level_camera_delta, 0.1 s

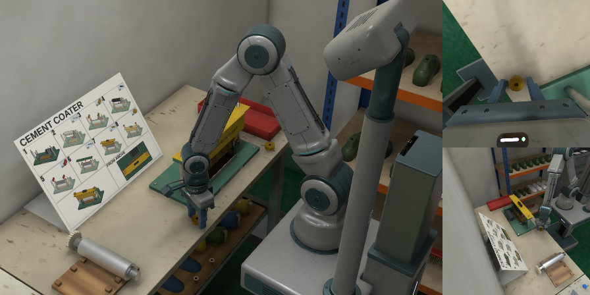R -63 1190 1175, 0 100 0, -56 0 83, 46. Base. Camera 1208, 0 62 78, 100 -1 0

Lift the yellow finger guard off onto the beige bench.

R500471501500500500500 B500500500
